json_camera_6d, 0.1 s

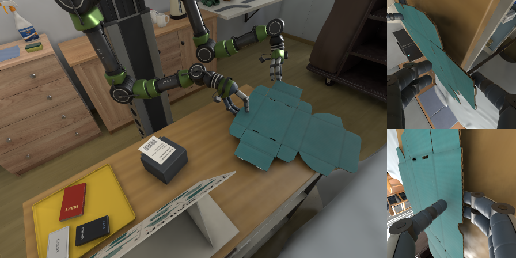R 205 -76 814, 64 74 23, -55 23 80, 14, tips 0 -15 145, 12 17 147, -12 16 146. L 386 -226 914, -10 98 -15, 55 18 81, 56, tips 0 37 145, 12 -36 147, -12 -36 147. Base. Camera 1430, -8 -69 -72
{"right": {"position": [0.205, -0.076, 0.814], "rotation": [-0.540, 0.637, -0.550, -0.552, 0.226, 0.803], "gripper": 0.014, "thumb": [0.000, -0.015, 0.145], "index": [0.012, 0.017, 0.147], "middle": [-0.012, 0.016, 0.146]}, "left": {"position": [0.386, -0.226, 0.914], "rotation": [-0.828, 0.004, 0.561, 0.552, 0.182, 0.814], "gripper": 0.056, "thumb": [0.000, 0.037, 0.145], "index": [0.012, -0.036, 0.147], "middle": [-0.012, -0.036, 0.147]}, "base": [0.000, 0.000, 0.000]}

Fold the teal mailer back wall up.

{"right": {"position": [0.207, -0.095, 0.790], "rotation": [-0.540, 0.637, -0.550, -0.553, 0.224, 0.802], "gripper": 0.006, "thumb": [0.000, -0.011, 0.145], "index": [0.012, 0.012, 0.147], "middle": [-0.012, 0.012, 0.146]}, "left": {"position": [0.410, -0.216, 0.913], "rotation": [-0.811, -0.035, 0.584, 0.557, 0.257, 0.790], "gripper": 0.056, "thumb": [0.000, 0.037, 0.145], "index": [0.012, -0.036, 0.147], "middle": [-0.012, -0.036, 0.147]}, "base": [0.000, 0.000, 0.000]}
